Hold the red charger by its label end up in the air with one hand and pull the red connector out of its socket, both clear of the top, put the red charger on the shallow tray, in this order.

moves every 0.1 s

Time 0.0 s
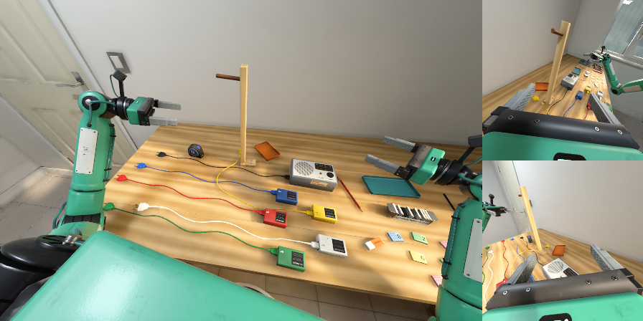C545 R603579342436512576576492565110e620637235 L448567368596522517519492402110e381622296

R500499499 L500499499
Le490493496
Le476482490
R500499498 Le468474486
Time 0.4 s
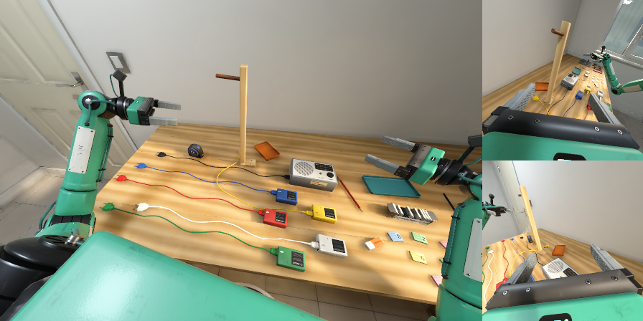C545 R603579342436512576576492565110e620637235 L448567368596522517519492402110e376618294

Le467470485
L499500498e469468485
Le473467487
Le475466488
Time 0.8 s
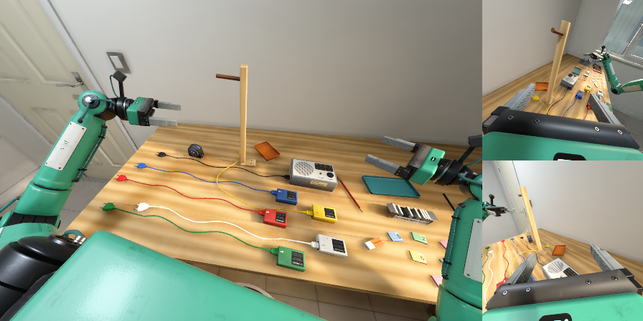C545 R603579342436512576576492565110e620637235 L448567368596522517519492402110e363605288

L500499499e477464490
Le481466491
L500499499
hold
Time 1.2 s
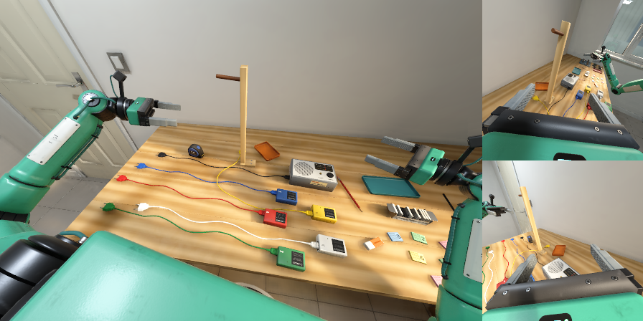C545 R603580342436512576576492565110e620637235 L449567368596522517519492402110e355593284

hold
hold
hold
hold
Re515492490
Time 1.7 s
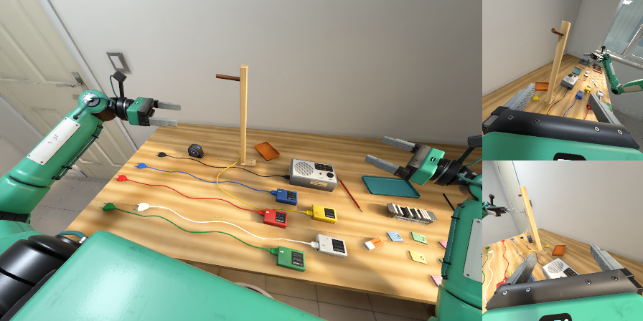C545 R603579342436512576576492565110e620637235 L449567368596522517519492402110e355593284

Re529483480 Le498496500
Re533477476
Re531474478
Re530472479
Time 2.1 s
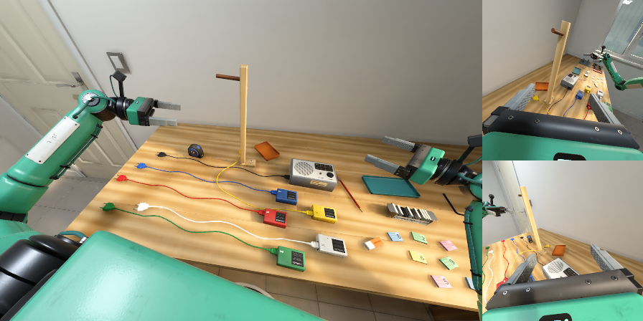C545 R602580342436512576576493565110e633628225 L449567368596522517519492402110e355592284

R500499499e528471482
Re526469484
Re524469485
Re522468487
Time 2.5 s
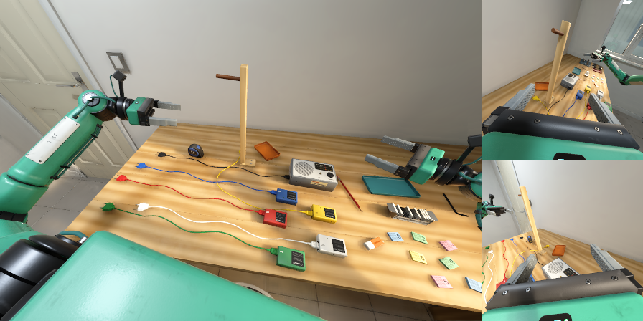C545 R602580342436512576576493565110e645614218 L449567368596522517519492402110e355592284

Re515476492
hold
hold
R499500498 L500500498500500500497
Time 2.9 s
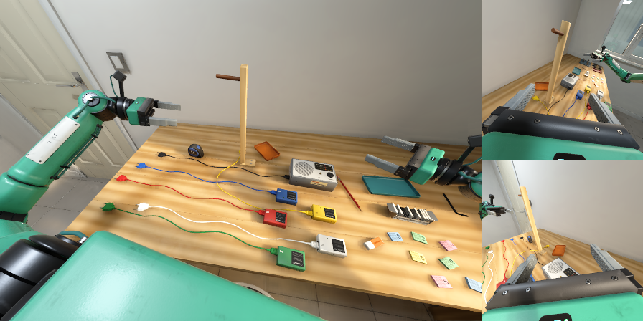C545 R603580342436512576576493565110e649608215 L449567368596522517519492402109e355592284

R493503495499498498500 L505502494500501502500
R486507491497497495493 L512504488501502504494
R477512486495495492500 L518507482501504506500
R469516481493493489495 L523510478501505508493
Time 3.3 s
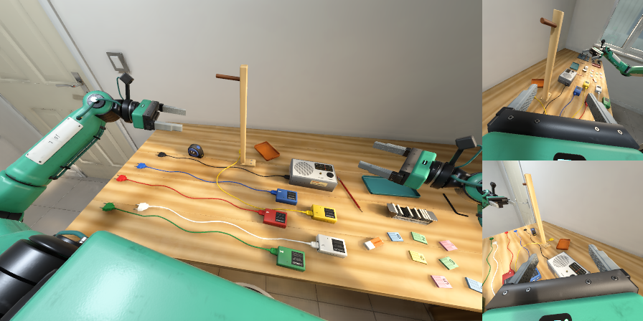C545 R595584338433522571571490570098e650606214 L455570363595529513515494401094e354589284

R465518478491492488500 L527512475502506510500
R465520477491492487495 L529513473502507511493
R465520477491491487500 L530513472502507511500
R465519478491491487496 L530513471501507511492
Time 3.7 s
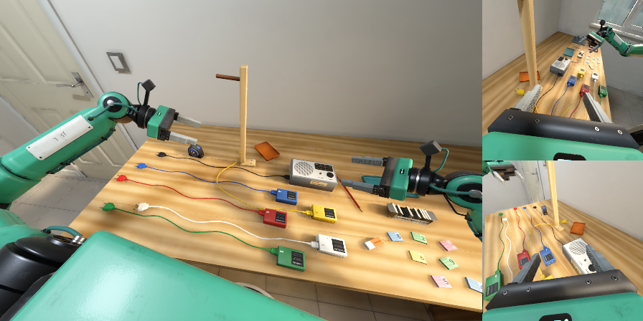C545 R580593329432544559560487579089e653600216 L467576352590544504506498400079e352579288

R465519478491492487500 L530513471501507511500
R465520477490492487495 L530513471502507511493
R465519477490491487500 L530514471502508511500
R465519477491491487496 L531514470502508511493
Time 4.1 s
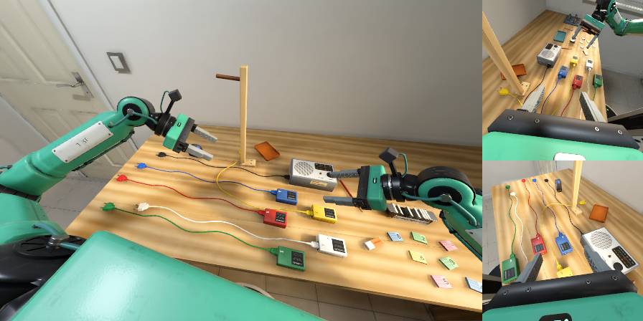C545 R565602319436564543547488587080e652600225 L480583340581558496495501400065e359583298

R466520478491491488500 L531513471501507511500
R467521479490492488496 L530513471501507511493
R468523480490492487500 L529513471502507511500
R470524482491491487500 L527512473502507510495
